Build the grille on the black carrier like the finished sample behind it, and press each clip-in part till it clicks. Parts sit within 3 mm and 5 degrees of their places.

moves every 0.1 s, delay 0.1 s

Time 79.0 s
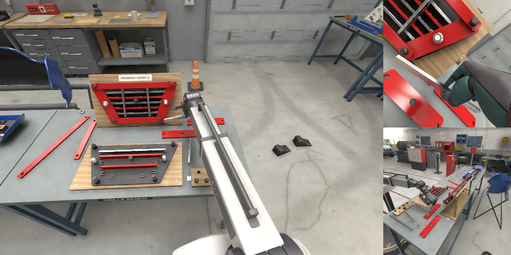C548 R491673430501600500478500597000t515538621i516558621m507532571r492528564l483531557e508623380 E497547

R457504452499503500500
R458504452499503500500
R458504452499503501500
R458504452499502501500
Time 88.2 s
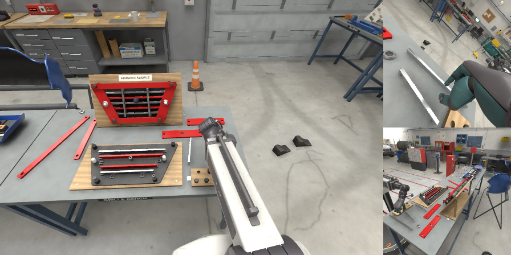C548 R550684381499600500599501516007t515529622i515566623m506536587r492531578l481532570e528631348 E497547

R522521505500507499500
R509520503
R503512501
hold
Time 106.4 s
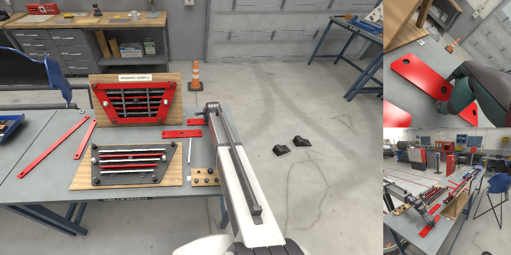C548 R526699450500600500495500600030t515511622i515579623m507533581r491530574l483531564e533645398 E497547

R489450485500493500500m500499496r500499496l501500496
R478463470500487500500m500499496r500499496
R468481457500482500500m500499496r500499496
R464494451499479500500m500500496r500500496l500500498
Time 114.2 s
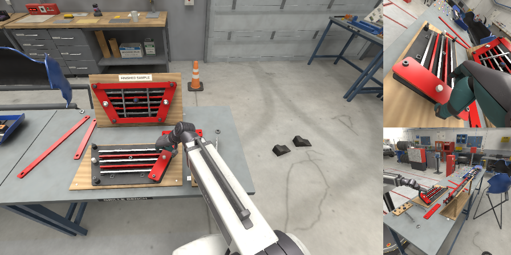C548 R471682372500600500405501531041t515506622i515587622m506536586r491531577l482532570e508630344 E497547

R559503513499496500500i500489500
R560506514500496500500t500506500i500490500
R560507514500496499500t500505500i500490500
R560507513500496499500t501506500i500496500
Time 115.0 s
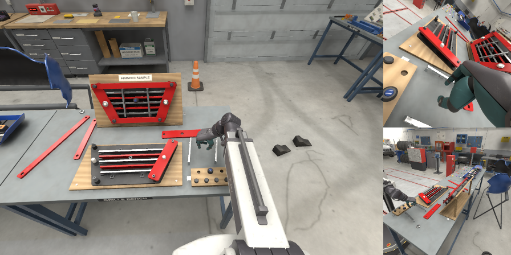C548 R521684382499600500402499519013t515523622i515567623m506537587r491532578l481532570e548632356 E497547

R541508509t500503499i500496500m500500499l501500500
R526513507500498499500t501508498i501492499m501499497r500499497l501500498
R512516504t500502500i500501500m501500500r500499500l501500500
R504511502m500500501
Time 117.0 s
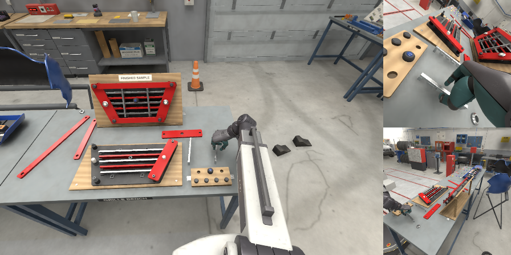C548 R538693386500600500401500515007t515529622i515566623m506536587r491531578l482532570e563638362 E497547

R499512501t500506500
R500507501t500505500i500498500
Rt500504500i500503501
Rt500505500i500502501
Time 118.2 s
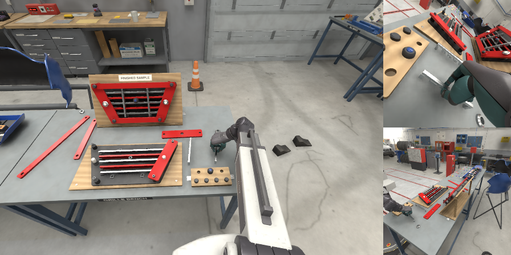C548 R537697386500600500401500515000t516541622i516561622m506536585r491531576l482531567e562642362 E497547

R495487499500499500500m501498496r500499496l502500496
R485476497m500498496r500499496l501499496
R466476494500498500500m500498496r500499496l501499496
R449482490500497500500m500498496r500499496l500500497
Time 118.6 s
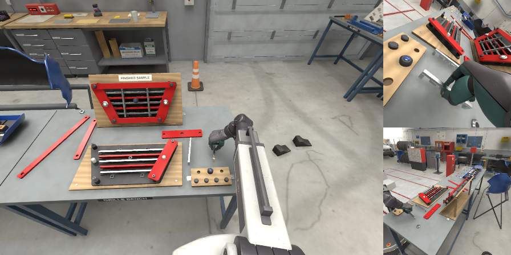C548 R532690385500600500401500514000t516541622i516561622m506535582r492529572l484530562e559637361 E497547

R441484488499497500500m500499496r500499496l500500498
R439485487499496501500m500499496r500499496l500500498
R438485488500496501500m500499496r500500496l500501498
R439485488500497501500i501489497m501499496r500500496
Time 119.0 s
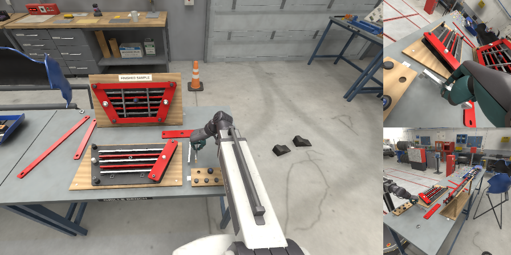C548 R506683379501600499400501508000t516541621i516561622m506534578r492528568l483530558e539631357 E497547

R439485488500497501500m501499496
R439485488500497501500t501511496m500499496r500500497
R439485488500496501500m500499496
R439485488500496502500m500499496r500501498
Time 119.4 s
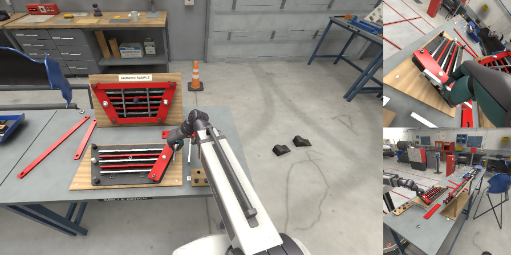C548 R479676374502600499400502503000t516540622i516561622m507533574r492528565l483531557e517625354 E497547

R439485488500497502500
R440486488500497501500
R444497489500497501500
R450511490500497501500
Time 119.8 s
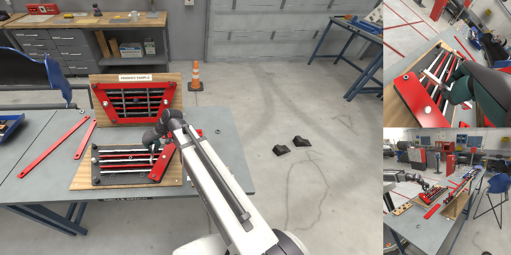C548 R453670368502600500400502498000t516540622i516561622m507532571r492529564l483531557e495620351 E497547

R469525494
R487534498
R497532501
R501524501
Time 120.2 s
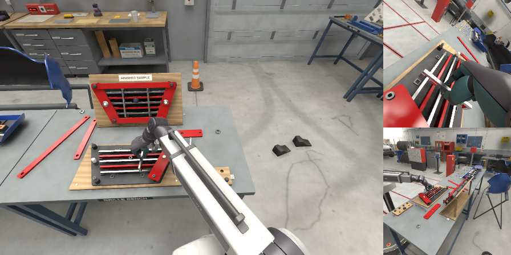C548 R441682365502600500400502496000t516540622i516561622m507532571r492529564l483531557e482628350 E497547

R501512501
R501504501
hold
hold
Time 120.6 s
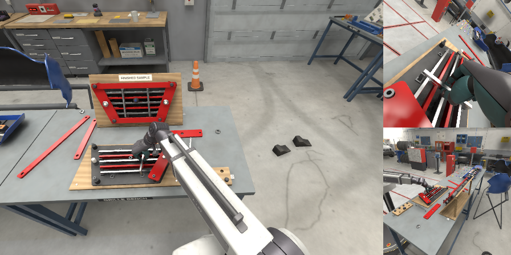C548 R441687365501600500400501496000t516540622i516561622m507532571r492529564l483531557e482634350 E497547

R501499501
hold
R501499501
R502499501
hold
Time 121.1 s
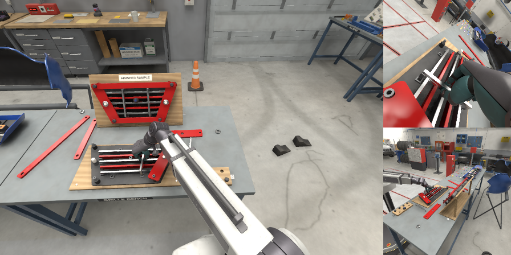C548 R441687365501600500400501496000t516540622i516561622m507532571r492529564l483531557e482634350 E497547

R501499501
hold
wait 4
R501504501501499502500
R502507500502499504500
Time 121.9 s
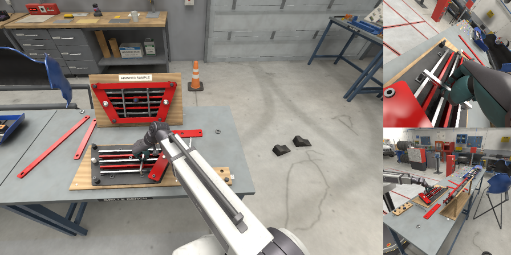C548 R441687365501600500400501496000t516540622i516561622m507532571r492529564l483531557e482633350 E497547

R502505500502500504500
R502503501502500503500
R501504501501500502500
R501504500
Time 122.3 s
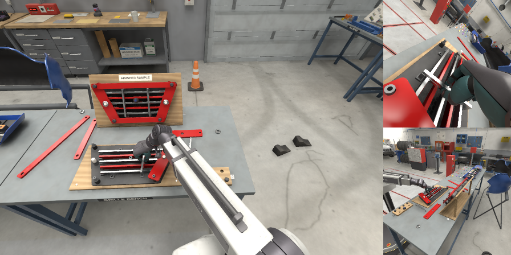C548 R441689365496600503400496495000t516540622i516561622m507532571r492529564l483531557e485636349 E497547

R501505501
R501506501
R501504501
hold
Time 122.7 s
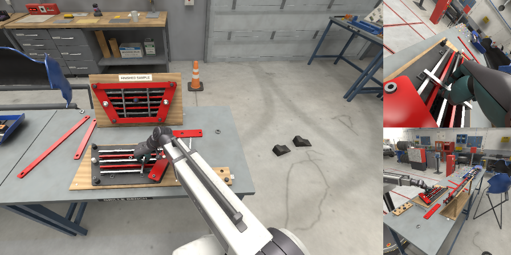C548 R441691365495600503400495495000t516541622i516561622m507532571r492529564l483531557e485638348 E497547

hold
R501500501t500508497i501491498m500500499
R501501501t500503499i500497499r500500499
Rt500499500i500501500m500500501r500500501l499500500
Rm500500501r499500500l499500500
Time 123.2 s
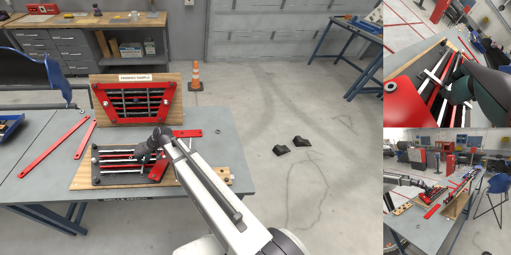C548 R441692365495600503400495495000t515540622i516561622m507532571r492529564l483531557e485639349 E497547

Rt500499500r500500499l501500500
Rt500499500i500501500l501500500
Rt500497500i500502500
Rt500498500i500503500
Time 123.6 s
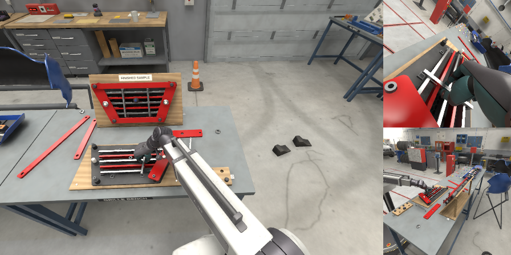C548 R441692365495600503400495495000t515539622i516563622m507532572r492529564l483531556e485639349 E497547

Ri500502500
R501500500t500496500i499503501m500501507r500500503l500501504
Rt500493500i499504501r499501510l500500505
Rt500493500l500500507
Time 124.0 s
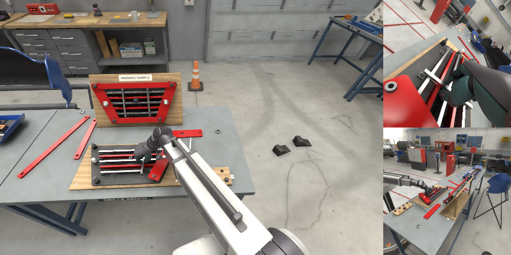C548 R441692365495600503400495495000t515536622i516566622m507532573r492529565l483531557e485639348 E497547

Ri500501500m499500506r499502508l500500510
Ri500499500m499501506r500502505l500501509
R501496501r500501503
R501489501i500498500m500501503
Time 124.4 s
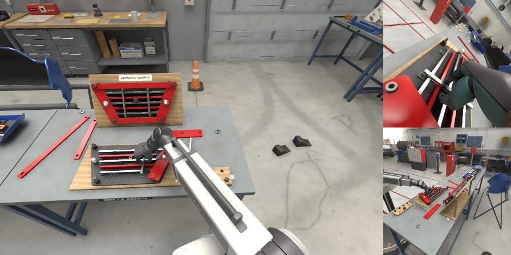C548 R441692365495600503400495495007t515529622i515568623m506533582r491531577l483531568e485639348 E497547

R497486501499500499500m500501502
R492489501499500498500m500501502
R488494500498500498500m500502501
R487500500498500498500m500502501
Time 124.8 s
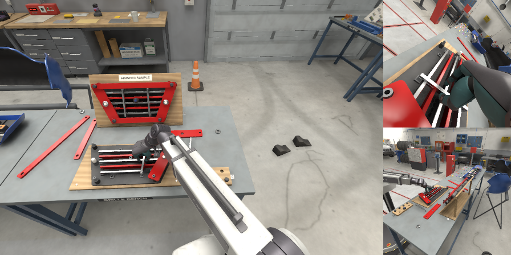C548 R439687365497600502400497495007t515529622i515566623m506535585r491531578l482532570e483635349 E497547

R491504500499500498500m500501501
R497505500499500499500
R500507501
R501510501
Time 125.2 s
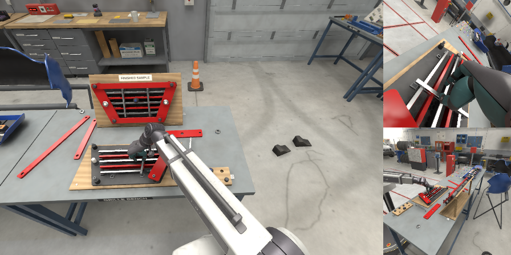C548 R435688365500600500400500495008t515529622i515566623m506536587r491531578l482532570e478635350 E497547

R501512501
R500515501
R499516501
Rt501500503
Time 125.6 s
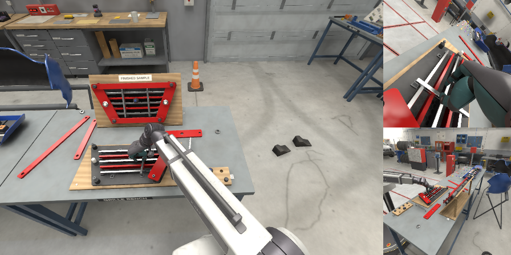C547 R435688365501600500400501495007t515529620i515566623m506536587r491531578l482532570e477635351 E497547

R499515501
Rt501499504
hold
R499509501
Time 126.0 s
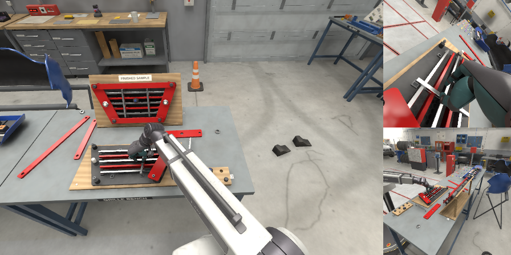C547 R435688366502600500400502495006t515530620i515566623m506536587r491531578l482532570e476635351 E497547

R501496501
R512486504t500498503
R531480509500501502500t499499500
R547483513500502501500t499500499
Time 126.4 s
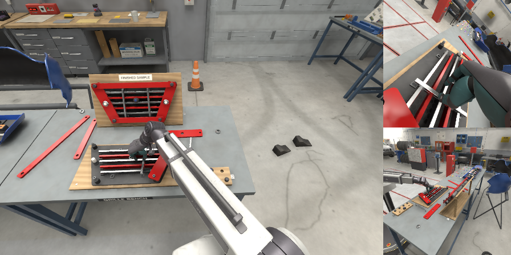C548 R438685366501600500400501495008t516528624i515566623m506536587r491531578l482532570e480632351 E497547

R554493516500502501500t500501498
R556499518500502500500
R556501518t500500499
R557502518500501499500
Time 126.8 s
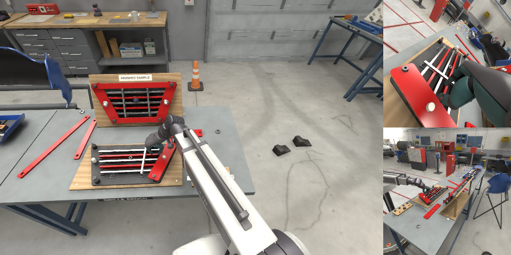C548 R459681372499600500400499498007t515529622i515566623m506536587r491531578l482532570e498629354 E497547

R556502517500502499500
R557501518
R554501517500502500500
R547506515
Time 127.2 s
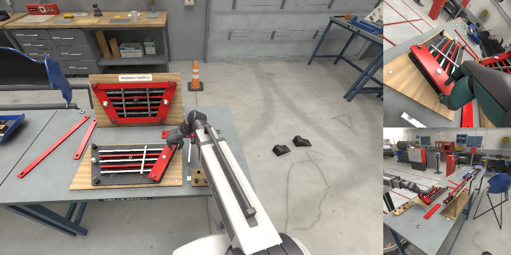C548 R483682379499600500400499500007t515529622i515566623m506536587r491531578l482532570e518630359 E497547

R536515512499501499500
R523520508
R511520504
R504514502
